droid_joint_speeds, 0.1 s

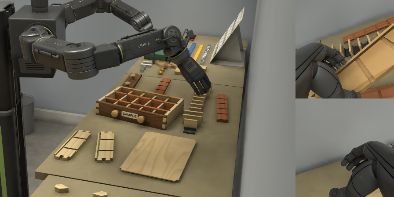R joints 98 60 -89 91 70 -69 107, 634 -317 232, 35 51 -79, 54 -79 -27, 44, tips 13 11 104, 18 67 105, 4 68 105, -11 68 102, -23 70 92. L joints 107 58 -111 114 68 -49 73, 544 183 152, -1 -29 -96, -100 -3 1, 51, tips 13 -7 105, 18 -71 105, 3 -71 105, -10 -71 102, -23 -66 92. Torso joints 722. Base. Camera 368 -1660 720, 6 92 -38, 100 -5 4

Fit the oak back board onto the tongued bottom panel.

[0.09, -0.14, 0.17, 0.09, 0.01, -0.06, 0.83, 0.45, 0.000, 0.000, 0.000, 0.000, 0.000, 0.000, 0.000, 0.000, 0.000, 0.000, 0.000, 0.000, 0.000, 0.000, 0.000, 0.00, -0.55, 0.14, -0.18, -0.11, -0.13, 1.12, 0.54, 0.000, 0.000, 0.000, 0.000, 0.000, 0.000, 0.000, 0.000, 0.000, 0.000, 0.000, 0.000, 0.000, 0.000, 0.000, -0.006, 0.000, 0.000, 0.00]
